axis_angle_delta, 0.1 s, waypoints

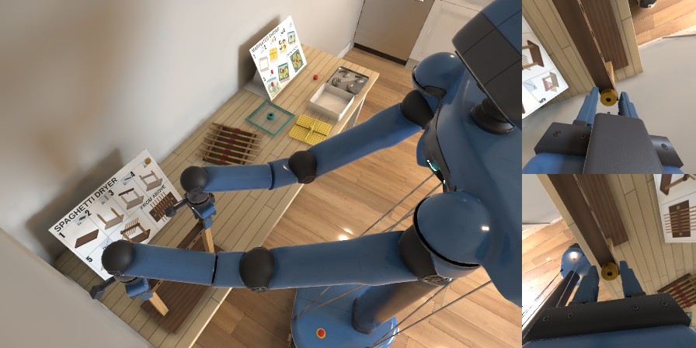R 634 113 289, 0 0 -100, 85 -53 0, 39. L 714 360 288, 0 0 -100, -65 76 0, 39. Base. Camera 356 560 1234, 13 -58 -81, -96 -26 4

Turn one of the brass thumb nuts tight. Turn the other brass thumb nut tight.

right position: 0.0 0.0 0.0; rotation: 0.00 0.00 1.00 22.0
left position: 0.0 -0.1 0.1; rotation: 0.00 0.00 1.00 22.0
base: 0.1 0.1 0.0
